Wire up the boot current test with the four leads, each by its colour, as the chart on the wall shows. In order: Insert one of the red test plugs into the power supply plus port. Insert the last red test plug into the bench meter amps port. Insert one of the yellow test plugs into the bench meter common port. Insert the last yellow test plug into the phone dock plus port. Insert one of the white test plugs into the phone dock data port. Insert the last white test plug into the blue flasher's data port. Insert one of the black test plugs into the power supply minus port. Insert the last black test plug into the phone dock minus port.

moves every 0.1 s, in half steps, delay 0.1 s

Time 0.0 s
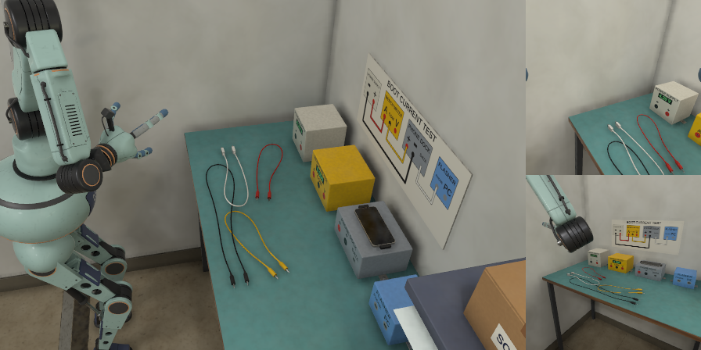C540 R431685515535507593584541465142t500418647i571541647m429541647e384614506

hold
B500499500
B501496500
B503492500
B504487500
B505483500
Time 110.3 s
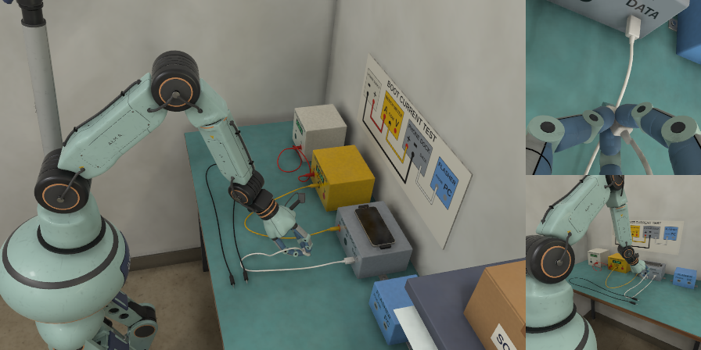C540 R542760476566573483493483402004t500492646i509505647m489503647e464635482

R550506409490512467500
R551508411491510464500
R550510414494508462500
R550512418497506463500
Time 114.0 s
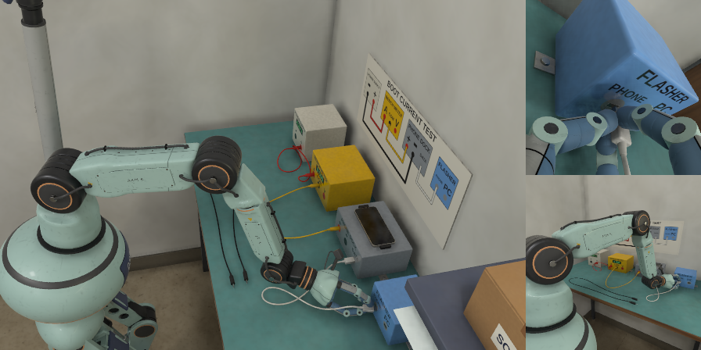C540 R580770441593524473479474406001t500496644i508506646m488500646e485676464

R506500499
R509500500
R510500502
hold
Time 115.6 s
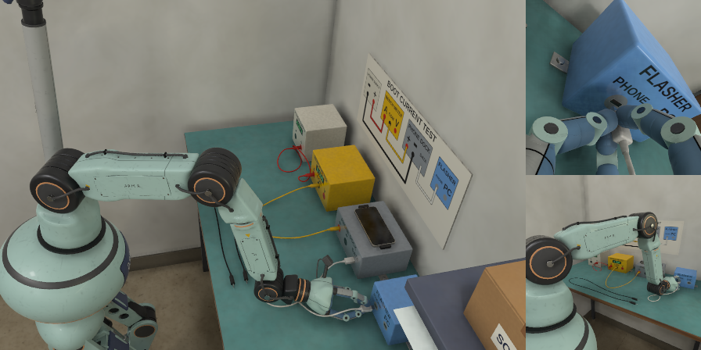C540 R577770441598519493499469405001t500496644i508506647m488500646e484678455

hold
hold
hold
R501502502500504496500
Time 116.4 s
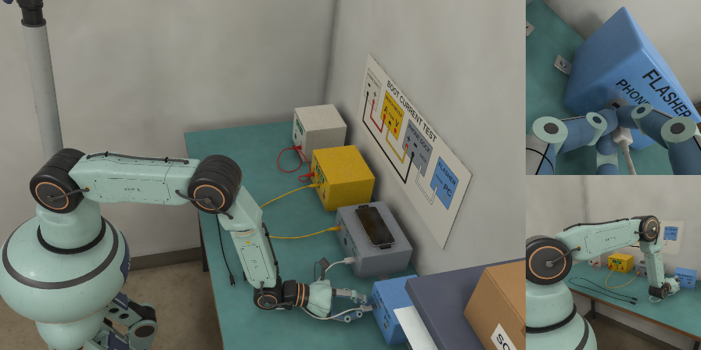C540 R578770442599514497501466406001t500496644i508506647m488500646e485681454

R508500503500502500500
R508502503
R510502502
hold
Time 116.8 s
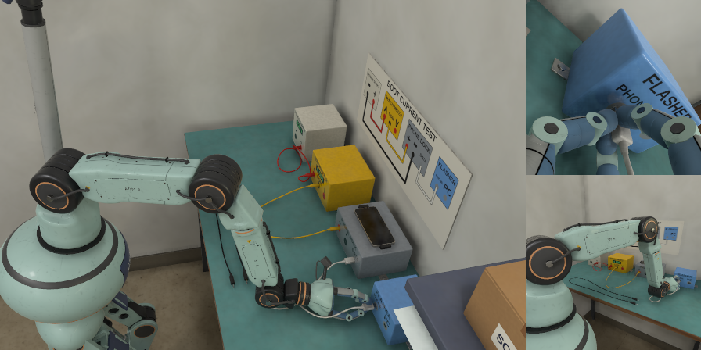C540 R579770442599513495500466406001t500496644i508506647m488500646e485682455

R507502501
hold
hold
R504502500
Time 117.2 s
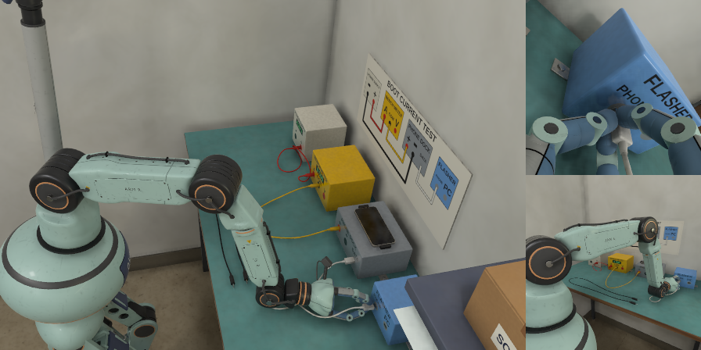C540 R579770442599513495500466406001t500496644i508506647m488500646e485682455

R502502499500498500500
R504502498506494499500
R503502496513490498500
hold
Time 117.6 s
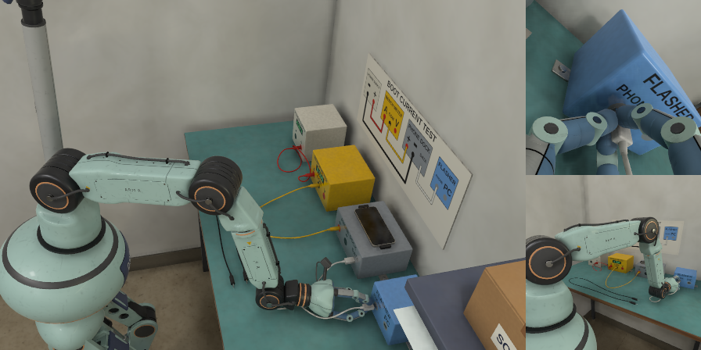C540 R579770442599512498502469405001t500496644i508506647m488500646e485683454

R507502501
R508500503
R510500502
hold
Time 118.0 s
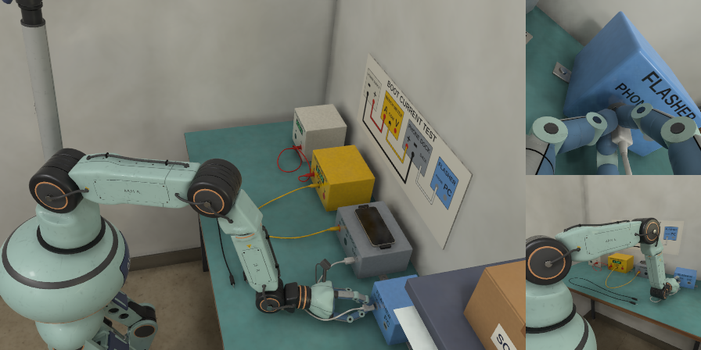C540 R579770442599512500504471404001t500496644i508506647m488500646e485683453

hold
Rt500507496i485491490m518497491
R507502501t500512493i479487485m524493486
R510502502i478486484m525492485
Rt500512493
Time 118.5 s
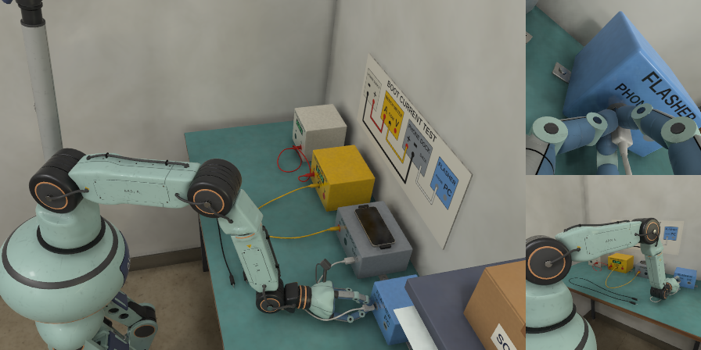C540 R579771442599512500504471404001t500497644i508506646m488500646e485683453

R513502503
hold
hold
hold
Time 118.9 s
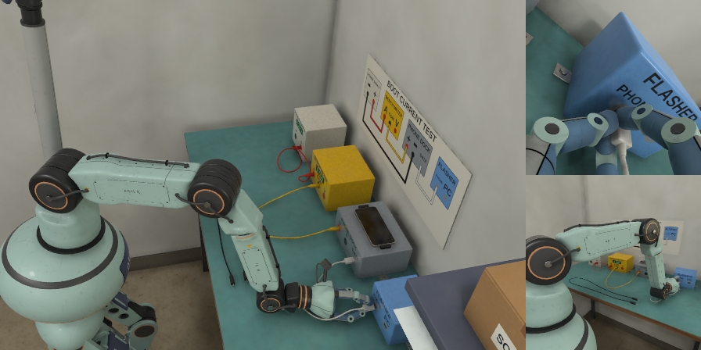C540 R579771442599512500504471404000t500497643i507506646m488499646e485684453

R509500500t500510494i481487486m524494486
R504500498t500509494i482488487m523495487
R502500499495500503500t500508495i483488488m522496488
R502500499489500505500m521496488
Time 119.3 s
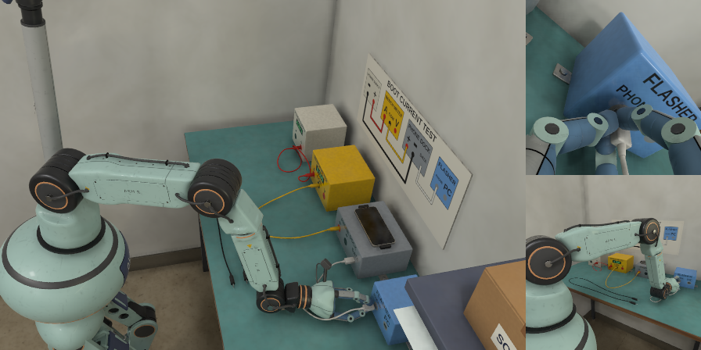C540 R579771442599512500504471404000t500497643i507506646m488499646e485683453

Ri484489489m521496489
R500500500496498502500t500507496
Rm520496489
R503502501500500500500t500505497i487490491m518498491
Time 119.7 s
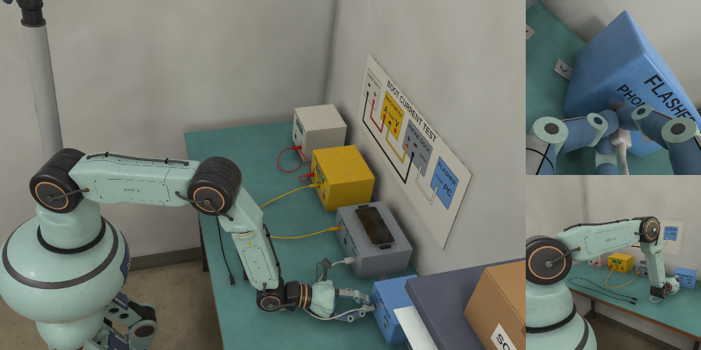C540 R579770442599514500505466406000t500497643i507506646m488499646e485682453

Rt500503498i489492493m515499493
Rt500504498i489491493m516499493
R500500500t500506497i486490491m518498491
Rt500507496i484489490m520497490
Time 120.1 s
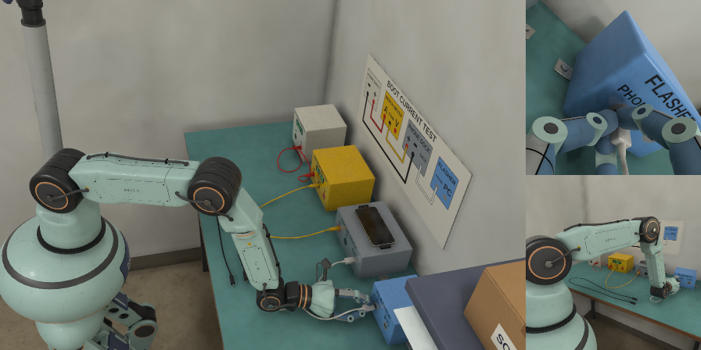C540 R579771442599514500504466406001t500496644i507506646m488499646e485682453

R497502499t500505497i487490491m517498491
Rt500503498i489492493m515499493
Rt500504498i488491493
Rt500506497i486490491m517498491
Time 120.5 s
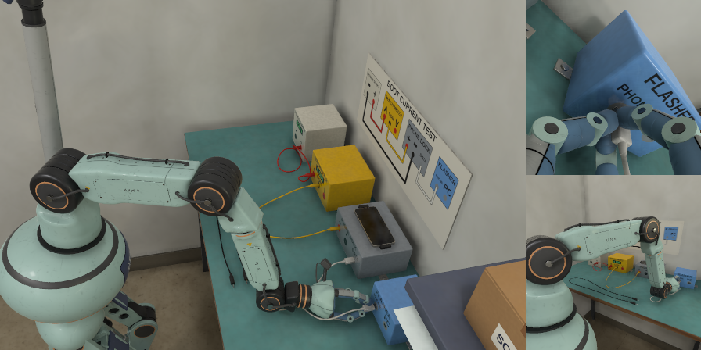C540 R579771442599514500505466406001t500496644i508506646m488499646e485682453

Rt500507496i485490490m519497490
Ri484489489m519496490
R498502501496500505500t500501498i490492493m513499493
R498502501490498507500t500492502i501499498m503505498
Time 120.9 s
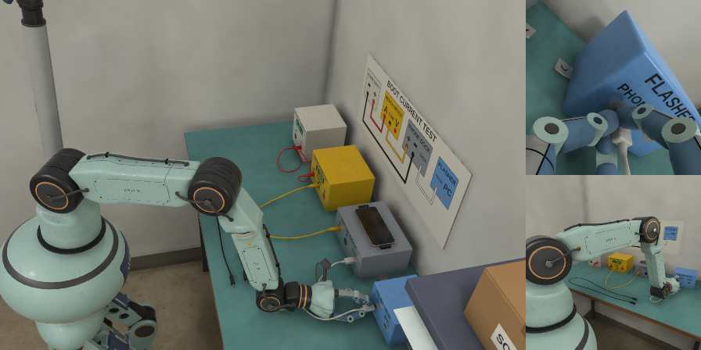C540 R579771442599514500505466406001t500497644i508506646m488499646e485682453

R498502501483496511500t500485503i508503500m496510500
R500504500476496514500t500485503i509504501m494510501
R503502501472494519500t500491501i508504501m494508501
R500502500474494520500i504502500m497504500
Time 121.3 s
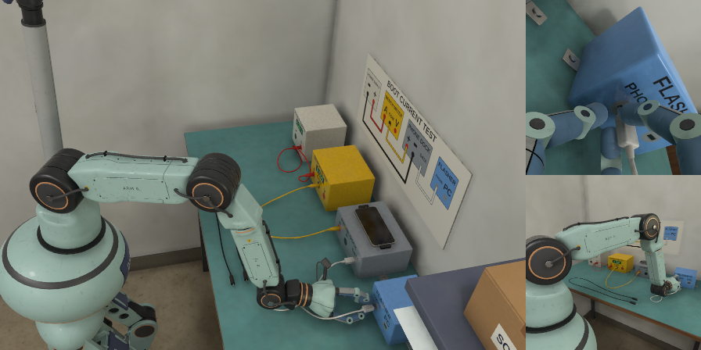C540 R579771442598521500510455411017t500483646i514508646m486507646e484679453

R497498499488498513500i501500500m500501500
R497500499508502507500i499499500
R495498496527506504500
R492494493539508502500i499500500
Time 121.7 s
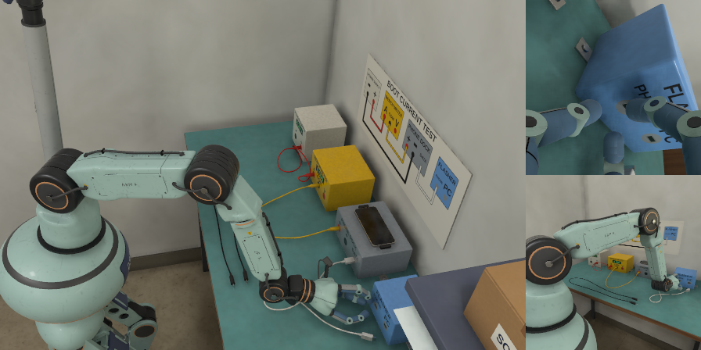C540 R578772442595531499516449415024t500480646i518510647m483510646e483674454

R489492492547510503500
R488494490552510505500
R490494489553510507500
R492496488551510512500
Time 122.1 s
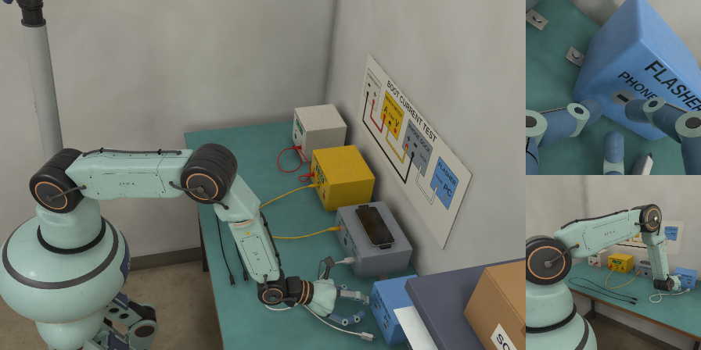C540 R576771440594534504510481402023t500480646i517510647m483510647e482671451

R493498490551508517500
R493500490549506518500
R494500492547504517500
R495500491541504515500
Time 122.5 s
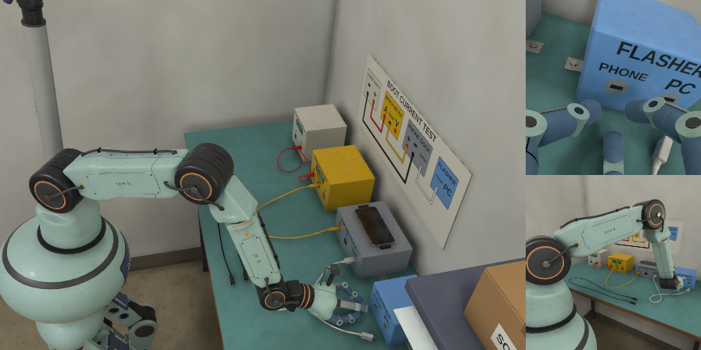C540 R574771438590541512504520402023t500480646i517510647m483510646e480668447

R497500495531502513500
R496502497520502508500
R498500501510502502500
R500500500503500501500
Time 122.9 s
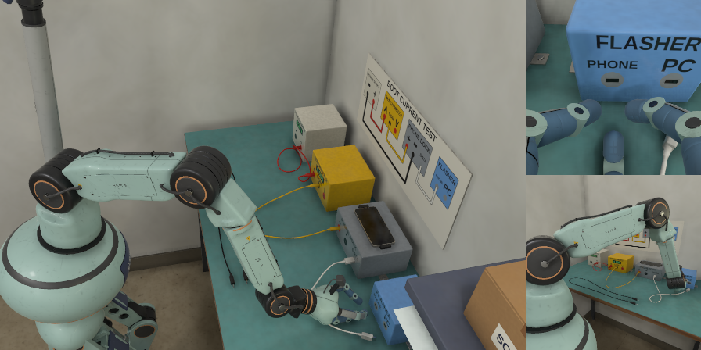C540 R573771437587546520498543410023t500480646i517510647m483510646e479668443

hold
hold
R492492497
R484484495
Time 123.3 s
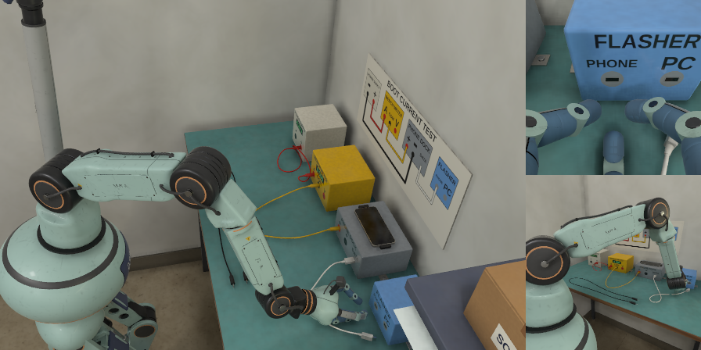C540 R573771437586546521498544410023t500480646i517510647m483510647e479668443

R481478485487500502500
R481476476472498503500
R484480477458498506500
R490486480450498508500
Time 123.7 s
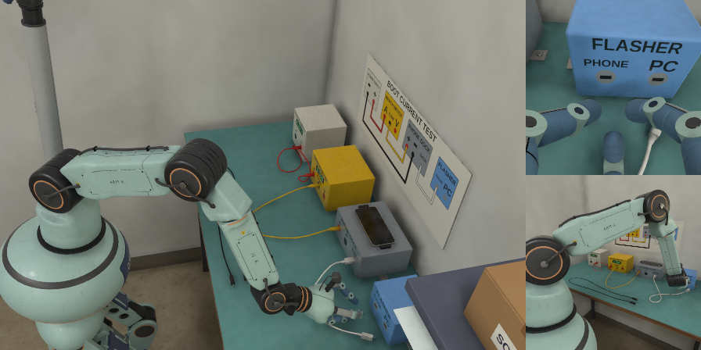C540 R569767434586548517499535406023t500480646i517510647m483510647e476661443

R492490484445498508500
R492494484445498508500
R492500484450498508500
R494506488454498506500
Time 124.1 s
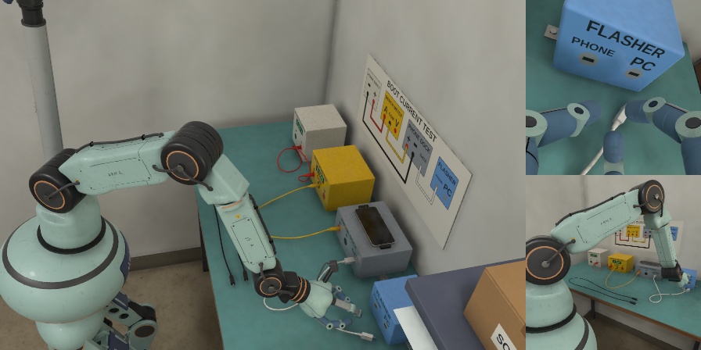C540 R567764429583555497500496400023t500480646i517510647m483510646e475655448

R495514494454500507500
R497520499458500506500
R500522500473500505500
R500522500487500502500
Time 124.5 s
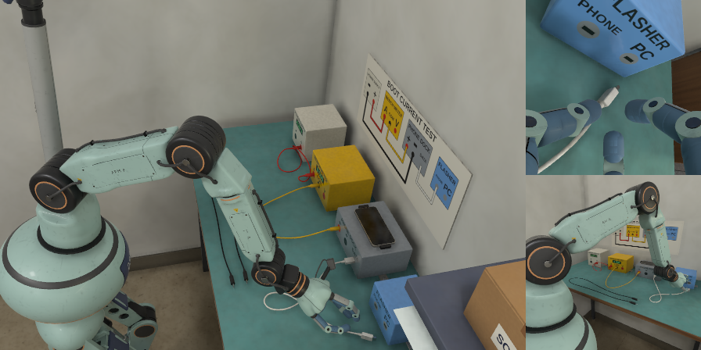C540 R566767427581555480502463407023t500480646i517510647m483510647e476656453

R500514500
hold
hold
R509502495
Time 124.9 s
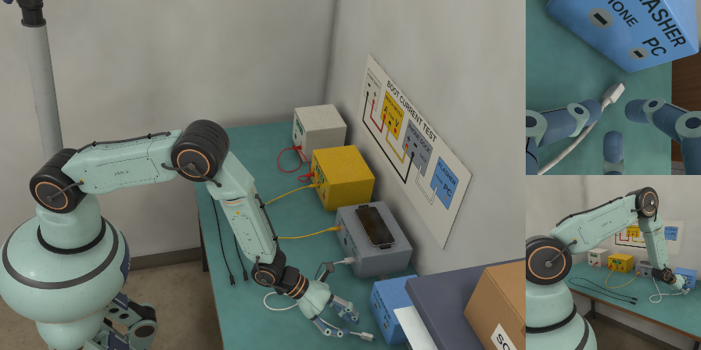C540 R566770427581554477502458409023t500480646i517510647m483510647e478659454

R521506492
R535510489500498500500
R543514487
R537516488
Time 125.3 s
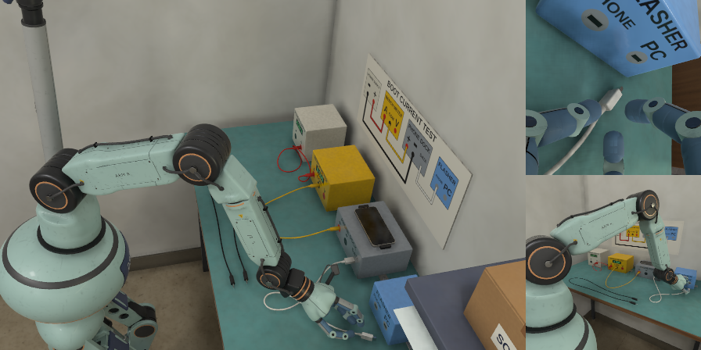C540 R570771426581554477502458409023t500480646i517510647m483510647e479662453

R525518492
R513516495
R508514498
hold
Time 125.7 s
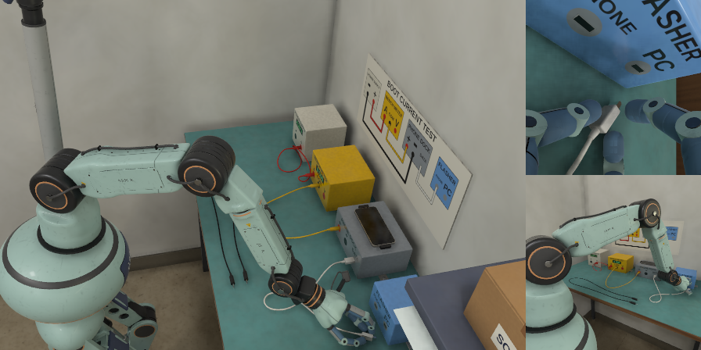C540 R576775424581554477503458409023t500480646i517510647m483510647e481668452

hold
Rt500500501
hold
Rt500504500i496497500m504497500
R502502499t500505500
R502504499t500505500i496497500m504497500
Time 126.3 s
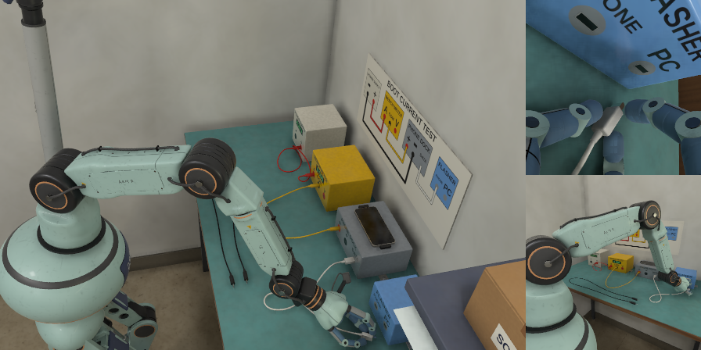C540 R577776424581554477503458409021t500482647i516509647m484509647e481669452

R500504500t500505500i495498500m505498500
R500504500t500505500i495498500m504498500
R500504500t500500499i495497500m500499500
Rt500499500i495497500
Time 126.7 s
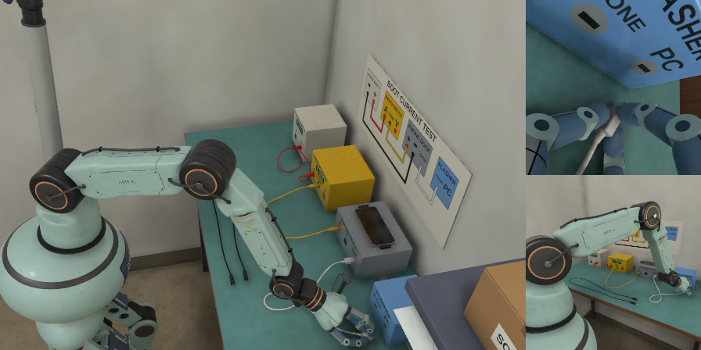C540 R577777423581554477503458409010t500488647i511506647m489508647e482670452

Rt500504499i497498498m505496498
Rt500507498i495497496m507495496
hold
Rt500505498
R500500500t500506497i493496496m507494496
R500490500t500510494i488493492m513490492
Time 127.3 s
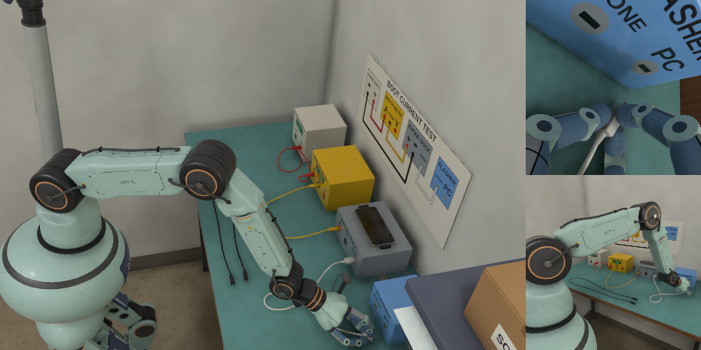C540 R577777423581554477503458409007t500489647i509506646m489508647e482670452

R500476500501500502500t500514492i483490489m517488489
R502466499505508509500i485491490m518488488
R500464500509516518500i486492491
R501466502515518521500t500514493
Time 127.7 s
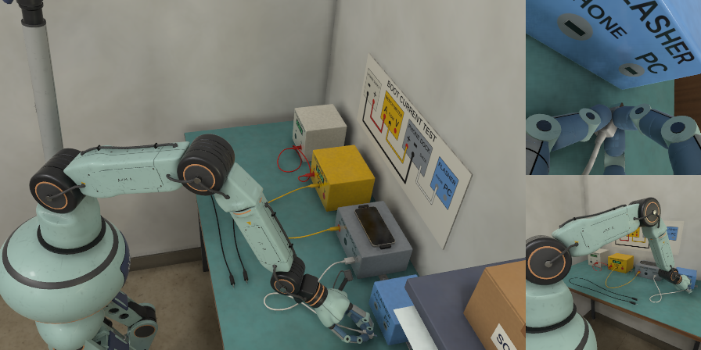C540 R577772423579557476501459409004t500489646i507504645m490507646e480665453

R499468503523516520500i487493492m517487489
R498472505529514517500
R494474505529512517500
R489476505530512519500
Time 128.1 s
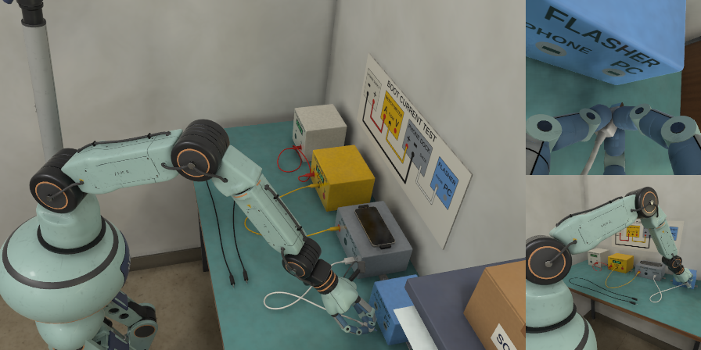C540 R576766424566571477495474404004t500489646i507504645m490507647e478658454

R488480506530512519500
R485484510530512519500
R485488510530510519500
R484492508532506515500t500514492m517486488
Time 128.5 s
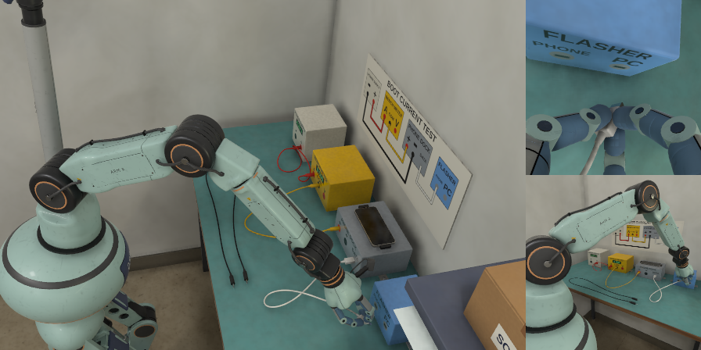C540 R573762426554583489488495401004t500489646i507504645m490507647e475654452

R484494508534504510500
R484496508535502507500
R486496507536502504500
R487498509537500502500
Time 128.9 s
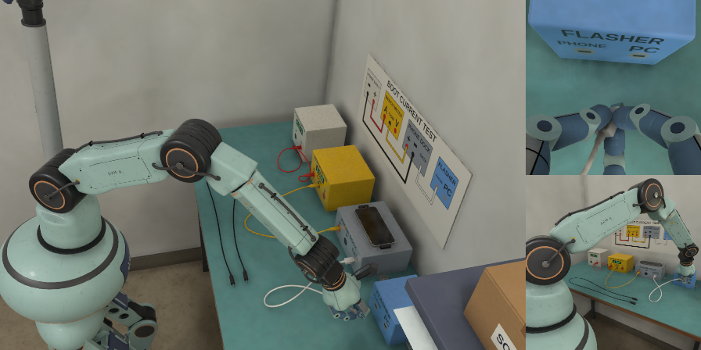C540 R569760428546588509483518403004t500489646i507504645m490507647e474654448

R487500509538500499500
R488502508537500497500
R491504509537498493500
R497508508536498491500
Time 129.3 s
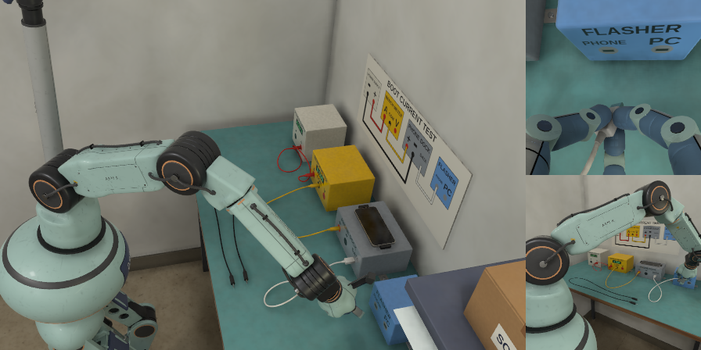C540 R566760431546583532483544412004t500489646i507504645m490507647e474658441

R501512506535498489500t499514492i488493493m517485487
R505512506533500485500
R508512503532500484500
R510512502532500479500
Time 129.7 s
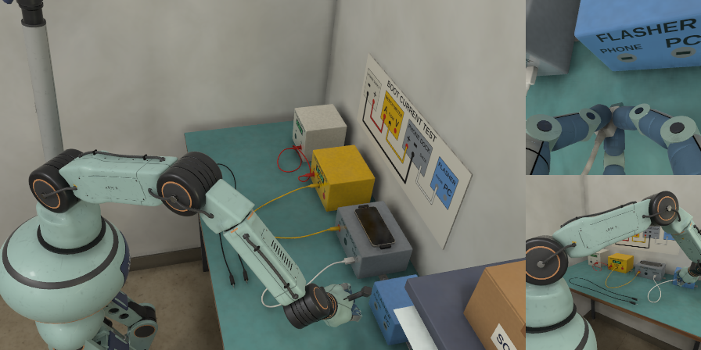C540 R567762434552567552488567426004t500489646i507504645m490507647e474666434

R510512502531502477500
R510512502528504477500
R510512502526502476500
R510514502525504474500
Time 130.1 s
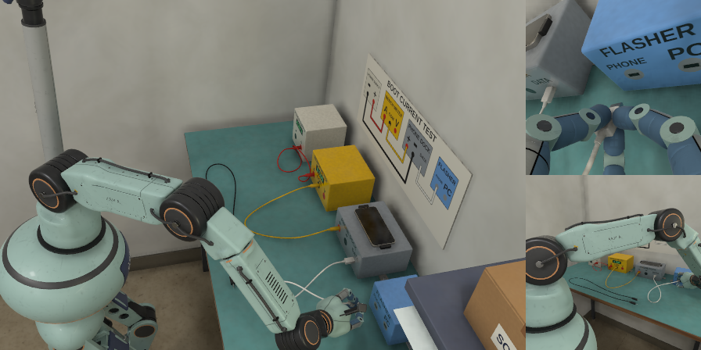C540 R569764435562544565500583444004t500489646i507504645m490507647e475678429

R509514500523504475500t499515491i489494493m517484487
R510512502516504478500
R510510502511502486500
R505506502505502493500t499515492m516485487
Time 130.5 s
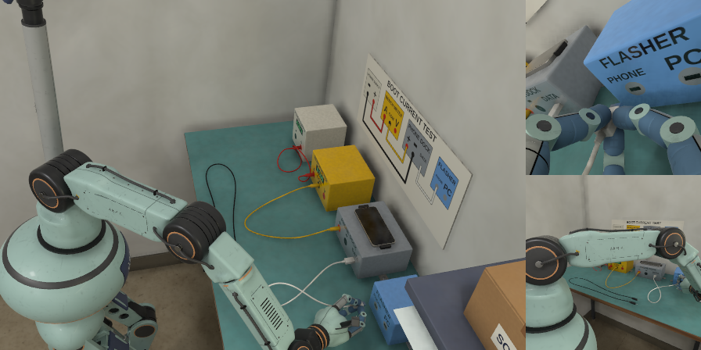C540 R572766435570522569514589458004t500489646i507504645m490507647e476692426

Rt499511494i495498497m512488491
Rt499511495i495498498
Rt499512494m513487491
R503502501t499511495i496498498m511488492
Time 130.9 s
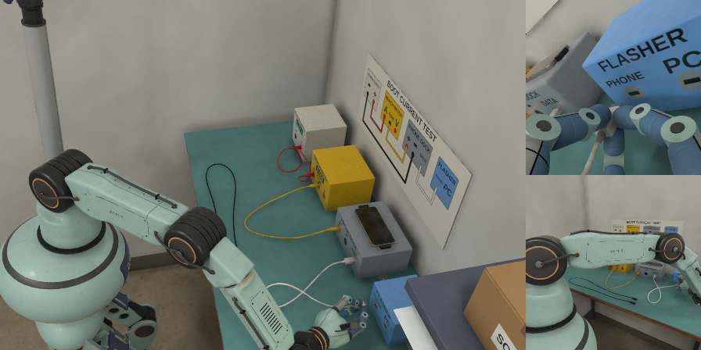C540 R573766435571518568517590459005t500489646i507504645m490507647e476694426

R505504502500502500500t499510494m510488492
R508510503498506501500t499510495i497499499m510489493
R512514501497508499500t499509495m509489493
R514514502497510499500t499509496i498499499
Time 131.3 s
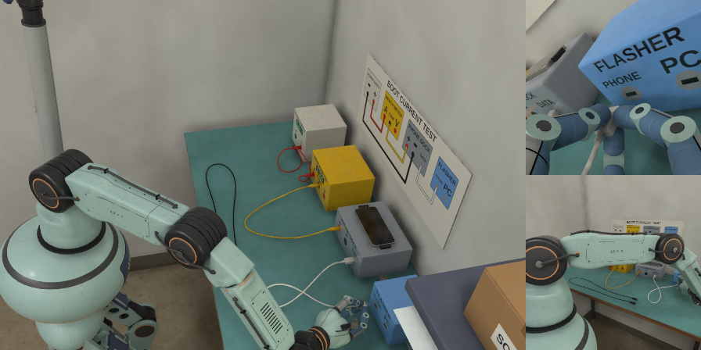C540 R574767435572518567515590459005t500489646i508504646m490507647e477695427

R515510503t499509496
R513504504500504500500t499509495m509490493
R513500503
R510498502t499509495
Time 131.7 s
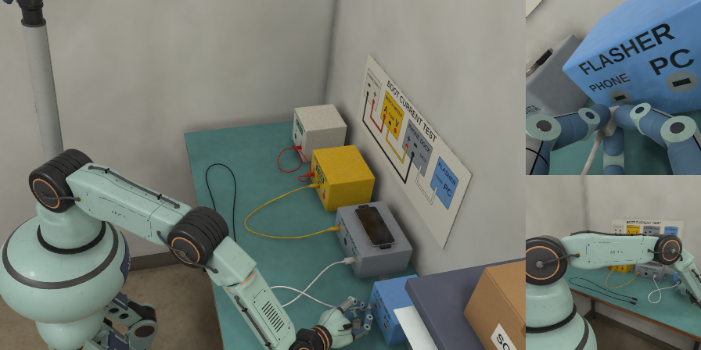C540 R577770436575519563514589457006t500489647i508504646m490507647e477696428

Rt499509496
Rt499509496
R500500500t499509496
hold
